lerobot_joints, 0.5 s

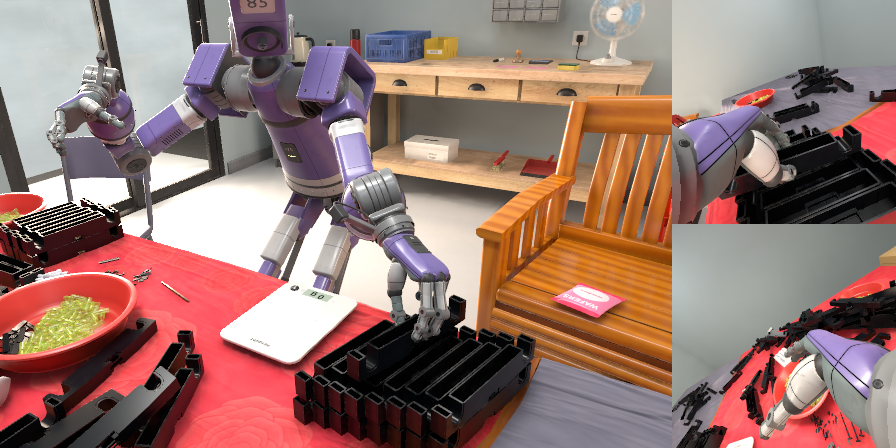R joints 76 39 -12 126 -123 74 -88, 552 -103 323, 24 89 -38, 95 -29 -9, 96, tips 15 -12 123, 21 106 124, 4 106 125, -13 107 122. L joints 67 30 25 81 -10 -74 45, 581 616 115, 38 12 -92, -24 -95 -22, 20, tips 15 -27 124, 24 -62 125, 6 -62 125, -10 -42 56. Torso joints 303. Camera 1169 872 557, -77 -50 -40, -53 85 -3
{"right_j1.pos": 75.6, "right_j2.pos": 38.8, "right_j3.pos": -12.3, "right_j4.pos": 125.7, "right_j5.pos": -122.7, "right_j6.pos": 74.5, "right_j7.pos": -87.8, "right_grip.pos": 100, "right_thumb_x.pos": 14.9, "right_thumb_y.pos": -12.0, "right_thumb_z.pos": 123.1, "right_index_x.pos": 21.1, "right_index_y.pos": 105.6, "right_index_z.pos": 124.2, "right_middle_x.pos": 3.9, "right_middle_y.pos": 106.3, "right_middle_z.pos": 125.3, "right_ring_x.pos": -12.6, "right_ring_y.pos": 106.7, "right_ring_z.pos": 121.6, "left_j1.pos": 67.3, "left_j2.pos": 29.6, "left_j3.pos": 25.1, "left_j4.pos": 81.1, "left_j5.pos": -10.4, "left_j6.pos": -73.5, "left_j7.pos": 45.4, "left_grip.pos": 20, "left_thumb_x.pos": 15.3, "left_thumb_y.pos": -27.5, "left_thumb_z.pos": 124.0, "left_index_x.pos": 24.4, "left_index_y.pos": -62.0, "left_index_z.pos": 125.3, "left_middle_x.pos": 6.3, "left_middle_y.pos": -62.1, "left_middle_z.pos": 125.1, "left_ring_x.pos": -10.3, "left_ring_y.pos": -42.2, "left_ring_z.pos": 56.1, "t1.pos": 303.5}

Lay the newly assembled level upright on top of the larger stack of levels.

{"right_j1.pos": 75.6, "right_j2.pos": 38.8, "right_j3.pos": -12.3, "right_j4.pos": 125.7, "right_j5.pos": -122.7, "right_j6.pos": 74.4, "right_j7.pos": -87.8, "right_grip.pos": 100, "right_thumb_x.pos": 14.9, "right_thumb_y.pos": -12.0, "right_thumb_z.pos": 123.1, "right_index_x.pos": 21.1, "right_index_y.pos": 105.6, "right_index_z.pos": 124.3, "right_middle_x.pos": 3.9, "right_middle_y.pos": 106.3, "right_middle_z.pos": 125.3, "right_ring_x.pos": -12.6, "right_ring_y.pos": 106.7, "right_ring_z.pos": 121.6, "left_j1.pos": 66.5, "left_j2.pos": 29.2, "left_j3.pos": 25.4, "left_j4.pos": 80.4, "left_j5.pos": -10.6, "left_j6.pos": -72.1, "left_j7.pos": 45.9, "left_grip.pos": 5, "left_thumb_x.pos": 18.3, "left_thumb_y.pos": -45.5, "left_thumb_z.pos": 119.0, "left_index_x.pos": 22.9, "left_index_y.pos": -53.6, "left_index_z.pos": 122.5, "left_middle_x.pos": 5.9, "left_middle_y.pos": -55.5, "left_middle_z.pos": 122.1, "left_ring_x.pos": -10.3, "left_ring_y.pos": -43.2, "left_ring_z.pos": 56.1, "t1.pos": 303.5}
